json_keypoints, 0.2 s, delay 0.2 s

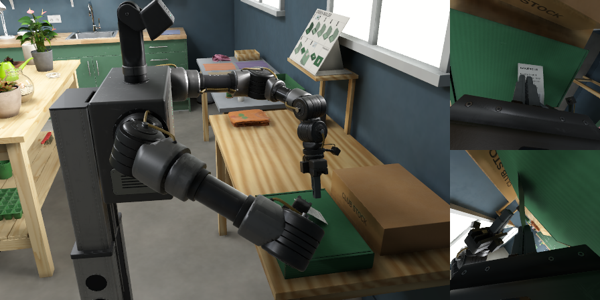R 517 7 937, 41 88 -25, -48 -3 -88, 0. L 586 65 948, 5 -29 -95, 6 -95 30, 3. Base. Camera 194 -1120 1658, 7 91 -41, 100 -9 -2
{"right": {"points": [467.7, -97.6, 967.9, 521.9, 7.7, 946.2, 512.2, 7.1, 928.5]}, "left": {"points": [579.8, 100.1, 1062.3, 586.6, 53.7, 951.2, 585.2, 75.8, 944.3]}, "base": [0.0, 0.0, 0.000]}

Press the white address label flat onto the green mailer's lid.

{"right": {"points": [466.9, -98.3, 965.3, 519.4, 6.8, 939.2, 508.6, 6.1, 922.4]}, "left": {"points": [583.8, 66.8, 1049.6, 587.2, 17.3, 939.5, 585.6, 42.6, 931.3]}, "base": [0.0, 0.0, -0.001]}
